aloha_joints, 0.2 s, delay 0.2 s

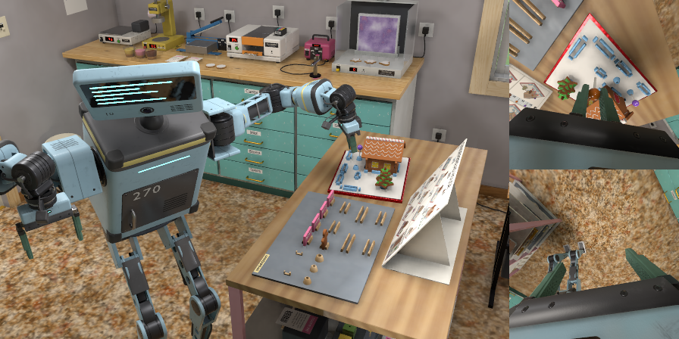R joints 34 114 16 127 123 -92 40, 328 -375 261, 0 0 -100, 0 -100 0, 110. L joints 121 116 -81 104 -100 95 -128, 247 699 157, 8 21 -97, -91 41 1, 20. Torso joints 403. Base. Camera 1457 -499 1012, -74 47 -49, 56 83 -4
[2.117, 2.031, -1.415, 1.823, -1.742, 1.666, -2.233, 0.18, 0.585, 1.997, 0.274, 2.219, 2.143, -1.604, 0.693, 1.00, 0.403, 0.000, 0.000, 0.000]

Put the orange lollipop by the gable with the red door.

[2.106, 2.087, -1.466, 1.619, -1.759, 1.556, -2.466, 0.00, 0.599, 2.002, 0.281, 2.212, 2.155, -1.615, 0.690, 1.00, 0.398, 0.000, 0.000, 0.000]
